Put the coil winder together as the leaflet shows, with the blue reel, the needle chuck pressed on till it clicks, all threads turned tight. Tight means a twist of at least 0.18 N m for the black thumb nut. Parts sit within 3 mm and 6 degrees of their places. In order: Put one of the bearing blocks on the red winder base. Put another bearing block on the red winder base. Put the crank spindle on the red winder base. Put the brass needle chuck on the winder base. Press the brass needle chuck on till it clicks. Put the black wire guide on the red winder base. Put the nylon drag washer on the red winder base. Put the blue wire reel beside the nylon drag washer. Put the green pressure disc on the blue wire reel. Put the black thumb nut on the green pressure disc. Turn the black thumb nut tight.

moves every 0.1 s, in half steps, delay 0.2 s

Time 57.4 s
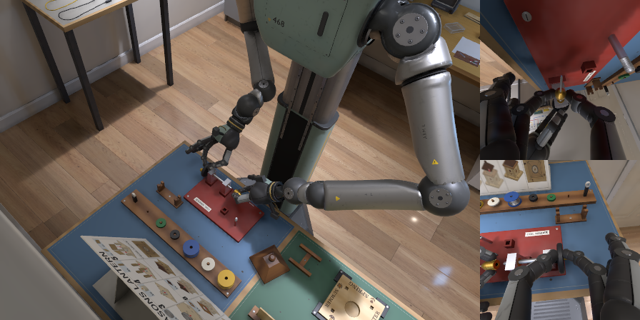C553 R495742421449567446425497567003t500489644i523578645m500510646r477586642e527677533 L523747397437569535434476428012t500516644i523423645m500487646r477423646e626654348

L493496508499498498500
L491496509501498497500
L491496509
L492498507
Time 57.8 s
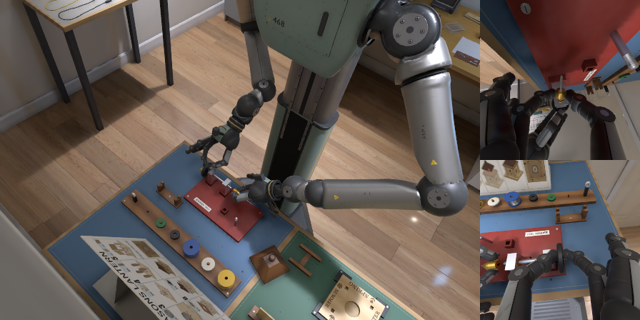C553 R495742421449567446425497567003t500489644i523578645m500510646r477586642e527677533 L522747398437570534435477428012t500516644i523423645m500487646r477423646e625655348

L493498508
L493498508
L491498509
L491500509
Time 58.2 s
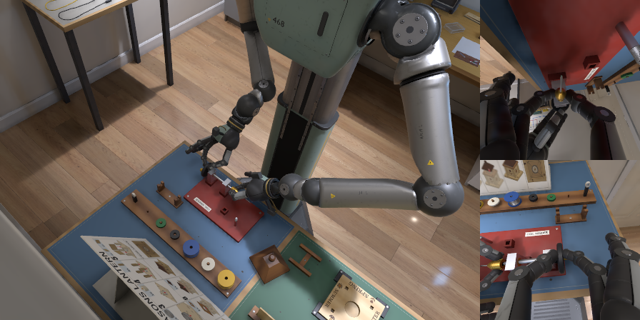C553 R495742421449567446425497567003t500489644i523578645m500510646r477586642e527677533 L520747400437570535435478428012t500516644i523423645m500487646r477423646e623656348

L491500509
L495498507
L498498505
hold
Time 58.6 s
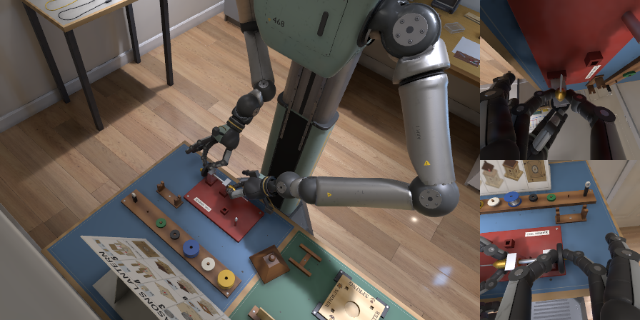C553 R495742421449567446425497567003t500489644i523578645m500510646r477586642e527677533 L518747401437570535435478428012t500516644i523423645m500487646r477423646e622657348

hold
Lt500492497m500514494
Lt500497499m500505498
Lt500501500m500499500
hold
Lt500501500
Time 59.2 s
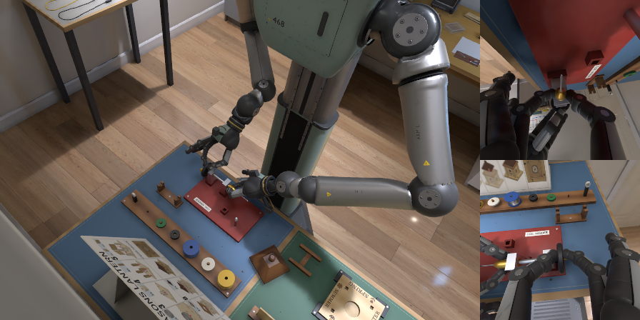C553 R495742421449567446425497567003t500489644i523578645m500510646r477586642e527677533 L518747401437570535435478428013t500517644i523423645m500487646r477423646e621657348

Lt500501500m500500499
Lt500503500i500497499m500497500r500497498
Lt500505500m500495500
Lt500504500r500497499
